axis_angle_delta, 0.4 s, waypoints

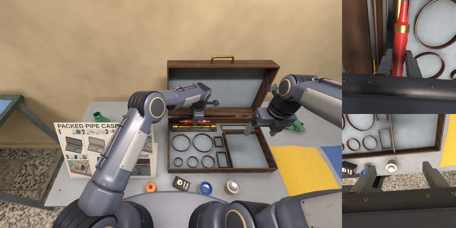R 352 -333 302, 0 0 -100, 0 -100 0, 87. L 554 -135 96, 0 0 -100, -100 0 0, 23. Base. Head 0 52. Camera 49 1 800, 62 0 -79, 0 -100 0

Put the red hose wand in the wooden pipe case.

right position: 0.0 0.0 0.0
left position: 0.0 0.0 0.0; rotation: 1.00 -0.01 -0.07 0.1; gripper: 1.7
base: 0.0 -6.6 0.1
